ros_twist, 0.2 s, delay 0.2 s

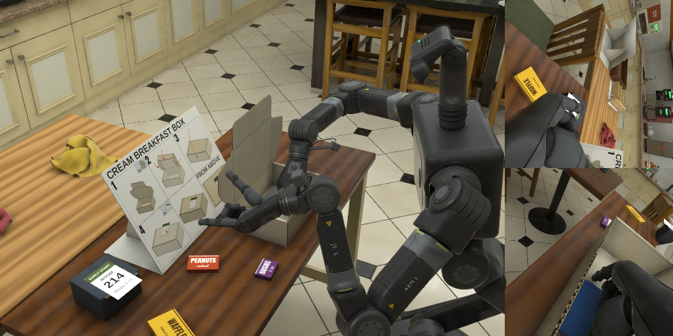R 416 -91 17, -6 3 -100, 27 96 2, 72, tips 15 -12 123, 15 105 124, 6 43 74, -10 40 66, -22 39 60. L 569 304 304, 91 -40 11, -38 -72 58, 72, tips 15 12 123, 16 -105 124, 6 -44 74, -10 -40 66, -22 -39 60. Base. Camera 360 1226 969, 12 -84 -53, -99 -14 -1

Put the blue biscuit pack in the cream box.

right_twist: {linear: {x: 0.004, y: 0.006, z: 0.002}, angular: {x: 0.00, y: 0.00, z: 0.00}}
right_gripper: {position: 0.062}
right_thumb: {thumb_x: 0.000, thumb_y: 0.038, thumb_z: 0.007}
right_index: {index_x: 0.000, index_y: -0.041, index_z: 0.010}
right_middle: {middle_x: 0.000, middle_y: 0.000, middle_z: 0.000}
right_ring: {ring_x: 0.000, ring_y: 0.000, ring_z: 0.000}
right_little: {little_x: 0.000, little_y: 0.000, little_z: 0.000}
left_twist: {linear: {x: 0.000, y: 0.000, z: 0.000}, angular: {x: 0.00, y: 0.00, z: 0.00}}
left_gripper: {position: 0.072}
left_thumb: {thumb_x: 0.000, thumb_y: 0.000, thumb_z: 0.000}
left_index: {index_x: 0.000, index_y: 0.000, index_z: 0.000}
left_middle: {middle_x: 0.000, middle_y: 0.000, middle_z: 0.000}
left_ring: {ring_x: 0.000, ring_y: 0.000, ring_z: 0.000}
left_little: {little_x: 0.000, little_y: 0.000, little_z: 0.000}
cmd_vel: {linear: {x: 0.000, y: 0.000}, angular: {z: 0.00}}
